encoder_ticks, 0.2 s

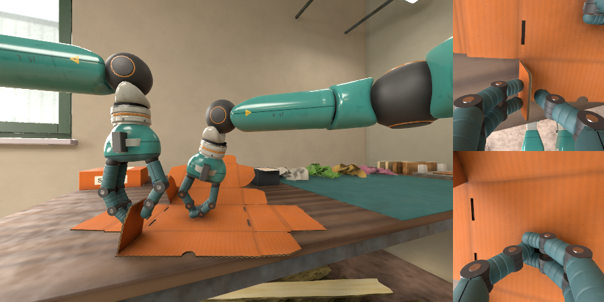R joints 110 36 -74 89 -100 70 -13, 550 79 16, 18 30 -94, 5 -95 -29, 0, tips 0 -2 142, 12 1 144, -12 -1 142. L joints 105 71 -67 120 -84 87 -16, 446 157 58, 0 -5 -100, 0 -100 5, 12, tips 0 15 146, 12 -14 147, -12 -14 147. Torso joints 366. Base. Head 0 0. Camera 181 0 161, 100 0 0, 0 -100 0
3298,2454,1208,3057,905,2839,1896,0,0,-2,142,12,1,144,-12,-1,142,3247,2851,1282,3408,1089,3041,1861,12,0,15,146,12,-14,147,-12,-14,147,366,0,0,2048,2049,2047

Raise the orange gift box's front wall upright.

3288,2444,1194,3046,896,2836,1894,0,0,15,133,12,-11,138,-12,-10,138,3252,2843,1276,3398,1088,3057,1859,1,0,10,146,12,-7,146,-12,-7,146,365,0,0,2048,2049,2048
